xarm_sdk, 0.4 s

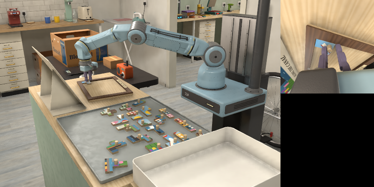R 604 -442 896, -1 -1 -100, -92 -39 1, 21. Base. Camera 1135 1109 1417, -46 -81 -36, -86 50 -2
arm.set_servo_cartesian([603.6, -442.0, 896.3, 179.5, -0.2, -67.3])
arm.set_gripper_position(244)
base.move(0.0, 0.0, 0.0)

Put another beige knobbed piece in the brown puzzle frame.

arm.set_servo_cartesian([600.2, -420.0, 937.2, 179.5, -0.2, -68.7])
base.move(0.0, -0.2, 0.0)
